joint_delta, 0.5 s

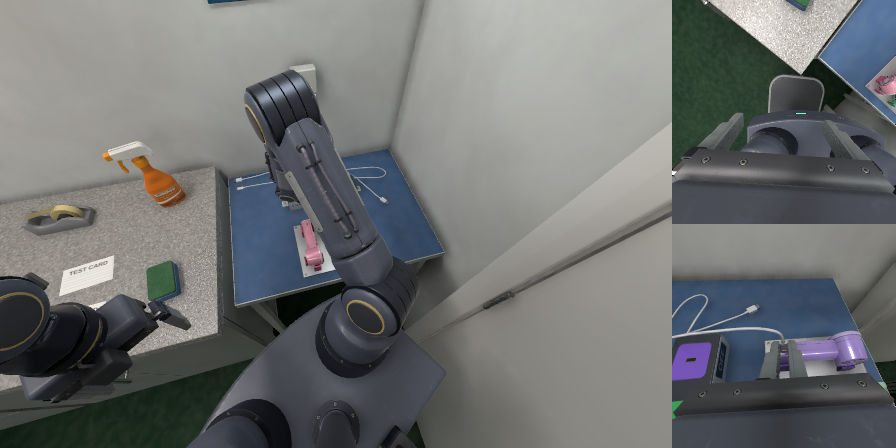R joints -9 51 -31 108 -49 61 147, 318 -419 76, -49 -62 -61, -83 54 12, 11. L joints -35 -6 4 122 -16 78 45, 252 125 308, 0 0 -100, 2 -100 0, 110. Torso joints 538. Base. Head -45 58. Camera 21 -49 737, 38 -38 -85, -71 -71 0

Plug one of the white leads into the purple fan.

R496496501514472484503489 L500500500499500501500500 B500500500 E501500
